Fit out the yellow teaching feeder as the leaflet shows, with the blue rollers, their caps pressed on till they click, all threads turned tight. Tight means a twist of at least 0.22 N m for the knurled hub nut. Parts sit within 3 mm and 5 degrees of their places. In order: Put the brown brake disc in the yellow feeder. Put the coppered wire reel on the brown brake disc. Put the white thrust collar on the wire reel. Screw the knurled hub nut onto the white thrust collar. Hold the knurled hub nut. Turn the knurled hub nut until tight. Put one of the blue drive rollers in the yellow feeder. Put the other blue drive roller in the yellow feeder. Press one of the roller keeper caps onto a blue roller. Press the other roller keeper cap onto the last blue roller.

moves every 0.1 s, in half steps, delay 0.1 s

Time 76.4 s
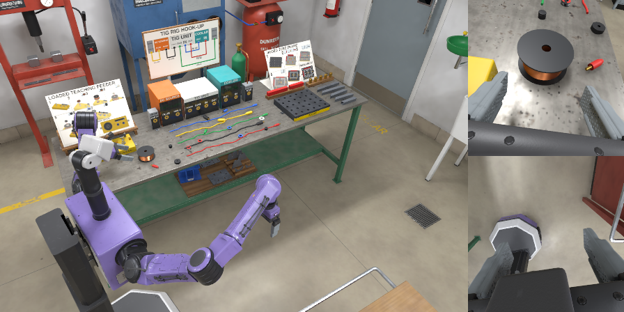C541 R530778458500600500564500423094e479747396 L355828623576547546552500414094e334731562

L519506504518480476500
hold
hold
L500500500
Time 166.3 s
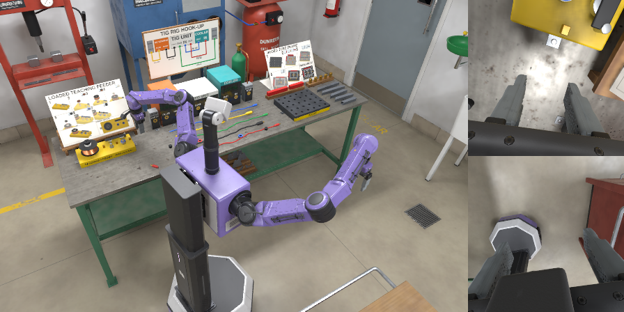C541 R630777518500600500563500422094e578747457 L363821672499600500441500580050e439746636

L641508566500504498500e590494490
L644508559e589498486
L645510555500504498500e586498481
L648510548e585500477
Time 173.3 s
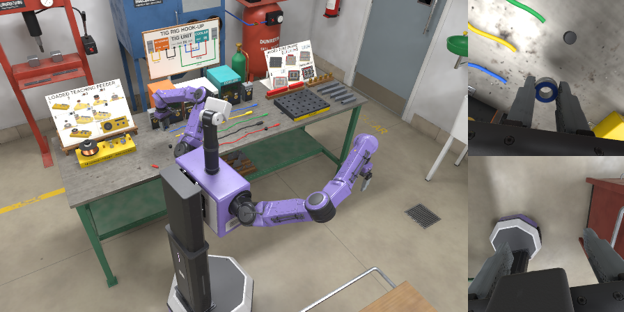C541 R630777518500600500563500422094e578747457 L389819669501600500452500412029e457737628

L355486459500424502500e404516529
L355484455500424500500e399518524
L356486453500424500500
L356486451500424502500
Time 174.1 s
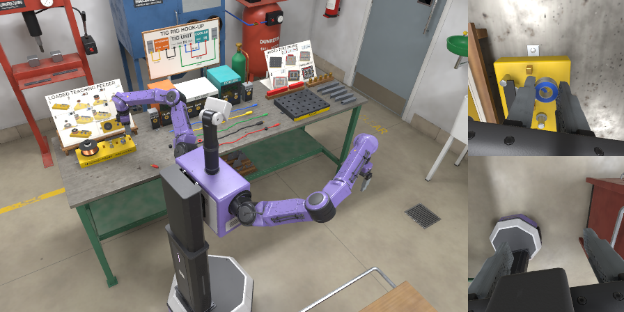C541 R630778518500600500563500422094e578747457 L339814652501600500541499409029e419745632

L375488447500432502500e396556480
L404492458500448502500e420558487
L435494472498464502500e446552494
L467496488e473530497
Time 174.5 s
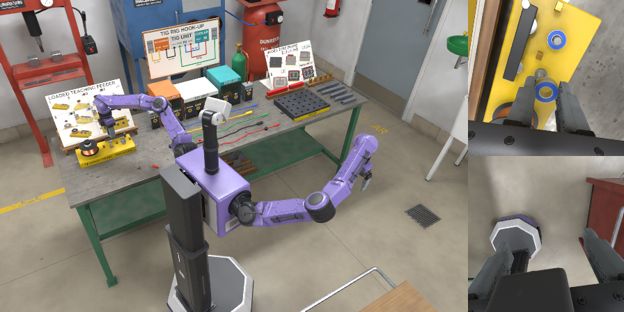C541 R630777518500600500563500422094e578747457 L321812644501600500570499428029e403754629

L487498496500492502500
hold
hold
hold
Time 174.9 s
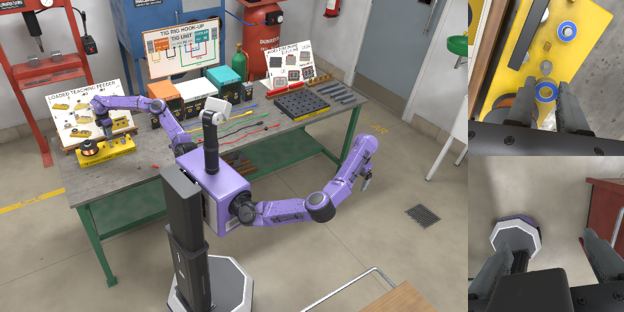C541 R630778518500600500563500422094e578747457 L319812643500600500572500431029e402756628

L500512500e501512506
L500526500e502524512
L500550500
L500562500
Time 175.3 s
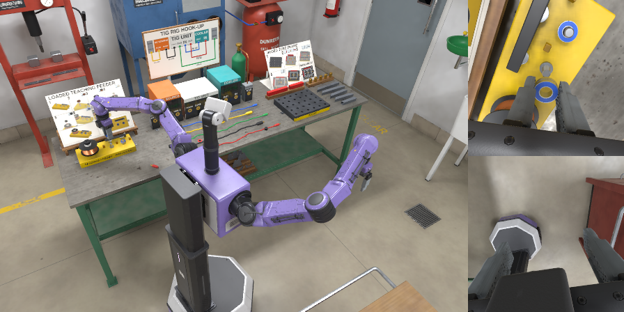C541 R630778518500600500563500422094e578747457 L319816643500600500572500431029e402759630

L500560500
L500546498
L502538498
L502534498
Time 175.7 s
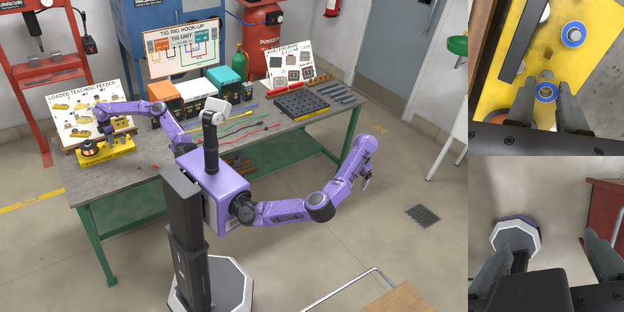C541 R630777518500600500563500422094e578747457 L319825643500600500572500431029e402762631

L500534500
L500528500
L500520500
hold
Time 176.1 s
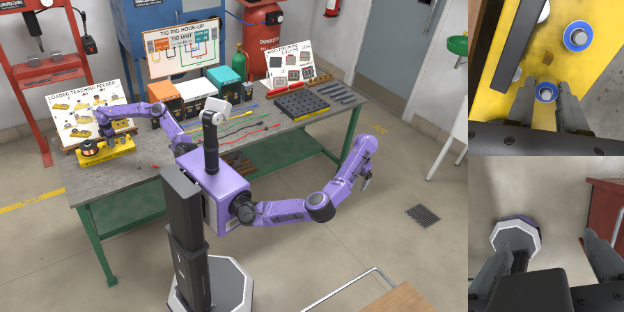C541 R630777518500600500563500422094e578747457 L319831643500600500572500431029e402764631

hold
hold
hold
L500502500500500500510
L500502500500500500507
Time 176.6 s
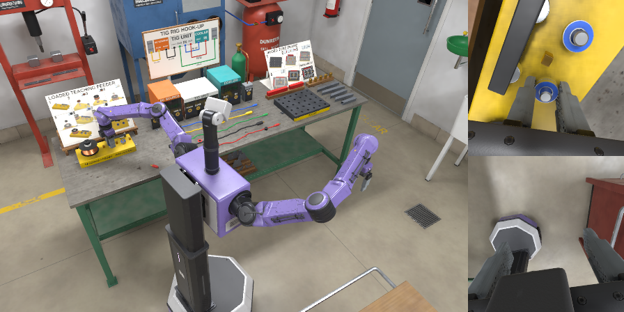C541 R630778518500600500563500422094e578747457 L319831643500600500572500431031e402764631

hold
hold
L500496500
L500482500
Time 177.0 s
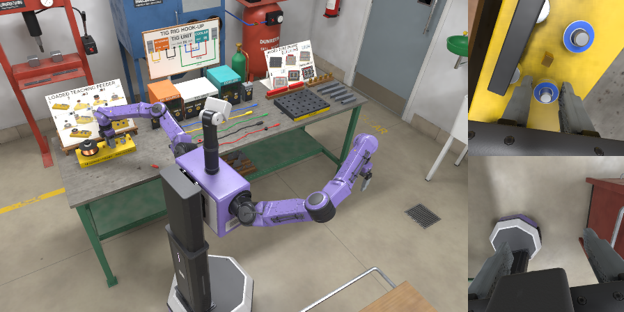C541 R630778518500600500563500422094e578747457 L319831643500600500572500431036e402764631

L504464501
L524440507
L553428512e556452515
L594436522e593442526
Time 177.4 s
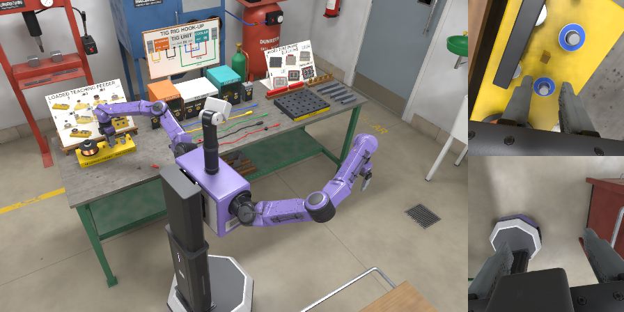C541 R630777518500600500563500422094e578747457 L323823644500600500572500431036e406759632

L628462530500500500508
L648488536
L654506537498500498500
L654518537e636476510
